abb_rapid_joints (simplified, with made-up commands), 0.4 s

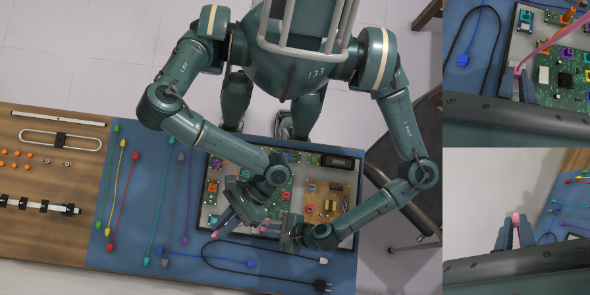R joints 126 14 -113 103 -115 100 -35, 539 -119 325, 72 -52 -46, -69 -58 -43, 13. L joints 73 33 -89 83 115 -49 122, 510 18 53, -1 -72 -69, -100 2 -1, 11. Torso joints 316. Base. Camera 565 -121 1420, -21 -2 -98, -15 99 1
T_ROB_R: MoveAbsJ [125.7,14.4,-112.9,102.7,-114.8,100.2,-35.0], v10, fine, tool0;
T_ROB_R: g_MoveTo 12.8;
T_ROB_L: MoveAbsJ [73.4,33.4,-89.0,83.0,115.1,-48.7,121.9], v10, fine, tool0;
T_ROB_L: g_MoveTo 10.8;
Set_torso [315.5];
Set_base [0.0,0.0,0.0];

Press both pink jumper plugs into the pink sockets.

T_ROB_R: MoveAbsJ [125.7,14.2,-112.8,102.6,-114.7,100.2,-35.1], v10, fine, tool0;
T_ROB_R: g_MoveTo 0.0;
T_ROB_L: MoveAbsJ [73.1,33.8,-89.2,83.0,115.2,-49.5,121.5], v20, fine, tool0;
T_ROB_L: g_MoveTo 0.0;
Set_base [-0.1,0.0,0.0];
